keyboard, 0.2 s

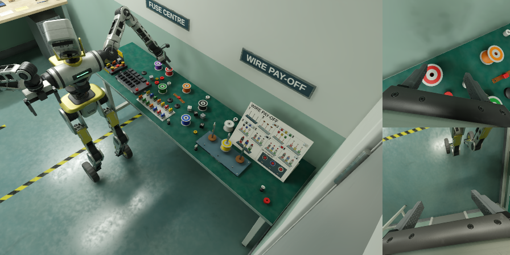R -650 879 841, 0 100 0, 70 0 71, 110. L -119 1194 1646, 57 82 6, 11 0 -99, 84. Base. Camera 1315, 3 77 64, 100 -4 0

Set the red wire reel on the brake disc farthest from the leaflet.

L> a3 f27 w21 e1
